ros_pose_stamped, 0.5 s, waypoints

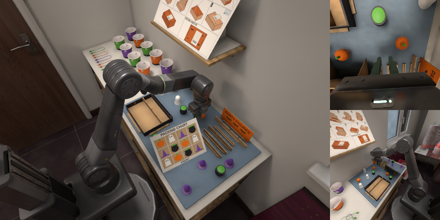R 620 -29 99, 0 1 -100, 100 0 0, 20. Base. Camera 184 -447 883, 31 55 -78, 84 -54 -4
pose: {position: {x: 0.6204, y: -0.0294, z: 0.0986}, orientation: {x: -0.708, y: -0.706, z: -0.002, w: 0.002}}
gripper: {position: 0.0205}
base: {forward: 0.0000, left: 0.0000, turn_left: 0.000}

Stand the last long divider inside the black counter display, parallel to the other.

pose: {position: {x: 0.7361, y: -0.1949, z: 0.0717}, orientation: {x: -0.708, y: -0.706, z: -0.001, w: -0.001}}
